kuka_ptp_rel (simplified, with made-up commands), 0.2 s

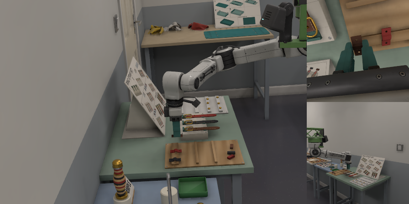R joints 13 77 -89 91 76 -91 65, 860 258 59, 0 0 -100, -21 98 0, 21. Torso joints 356. Base. Camera 489 1775 805, 27 -89 -36, -96 -26 -9

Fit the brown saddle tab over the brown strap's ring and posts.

PTP_REL {A1 6.48, A2 0.43, A3 -0.80, A4 8.02, A5 0.58, A6 -0.97, A7 1.53}
GRIP(17.5)
